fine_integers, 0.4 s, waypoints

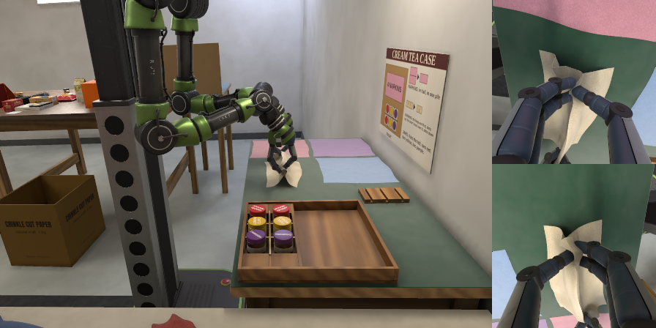R 410 -62 57, 0 0 -100, -100 7 0, 0, tips 0 -6 142, 12 7 144, -12 8 145. L 414 117 58, 0 0 -100, 100 7 0, 0, tips 0 6 141, 12 -6 144, -12 -5 145. Base. Camera 372 -1144 487, -7 93 -35, 100 6 -5
41041,-6232,5749,21446,-22955,8,0,0,-572,14193,1151,695,14417,-1152,779,14456,41393,11676,5795,21440,22960,-35,0,0,591,14122,1151,-566,14398,-1152,-473,14492,0,0,0

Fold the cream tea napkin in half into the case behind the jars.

41029,-6259,7100,21443,-22954,23,0,0,719,13456,1151,-399,13912,-1151,-397,13941,41408,11715,7125,21432,22958,-34,0,0,-634,13502,1152,511,13894,-1151,762,13919,-10,23,1
